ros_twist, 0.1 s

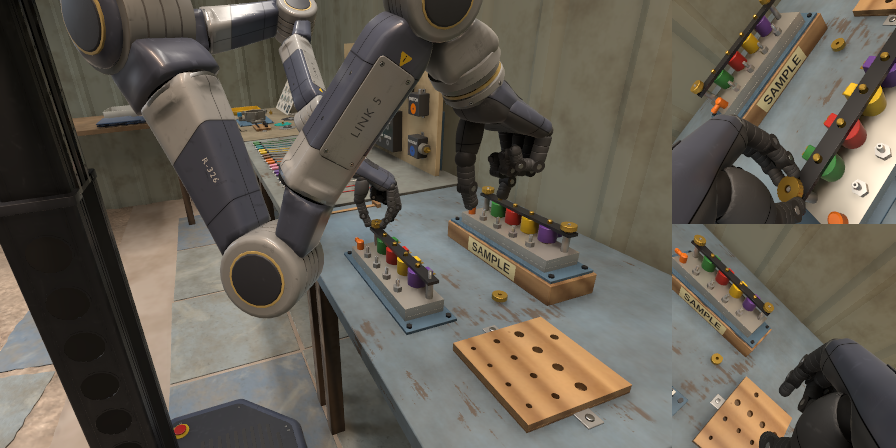R 442 -354 251, 0 0 -100, 99 17 0, 23, tips 15 21 124, 15 73 125, 7 44 74, -10 40 66, -21 39 59. L 440 -28 86, -1 1 -100, -90 43 1, 16, tips 16 -30 125, 24 -60 126, 6 -62 125, -10 -41 57, -21 -40 52. Base. Camera 130 -728 425, 28 87 -41, 94 -33 -5

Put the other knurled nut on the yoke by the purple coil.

right_twist: {linear: {x: 0.000, y: 0.000, z: 0.000}, angular: {x: 0.00, y: 0.00, z: 0.00}}
right_gripper: {position: 0.022}
right_thumb: {thumb_x: 0.000, thumb_y: 0.000, thumb_z: 0.000}
right_index: {index_x: 0.000, index_y: 0.000, index_z: 0.000}
right_middle: {middle_x: 0.000, middle_y: 0.000, middle_z: 0.000}
right_ring: {ring_x: 0.000, ring_y: 0.000, ring_z: 0.000}
right_little: {little_x: 0.000, little_y: 0.000, little_z: 0.000}
left_twist: {linear: {x: 0.009, y: -0.004, z: -0.003}, angular: {x: -0.03, y: 0.00, z: -1.65}}
left_gripper: {position: 0.001}
left_thumb: {thumb_x: 0.000, thumb_y: 0.000, thumb_z: 0.000}
left_index: {index_x: 0.000, index_y: 0.000, index_z: 0.000}
left_middle: {middle_x: 0.000, middle_y: 0.000, middle_z: 0.000}
left_ring: {ring_x: 0.000, ring_y: 0.000, ring_z: 0.000}
left_little: {little_x: -0.004, little_y: -0.009, little_z: -0.008}
cmd_vel: {linear: {x: 0.000, y: 0.000}, angular: {z: 0.00}}
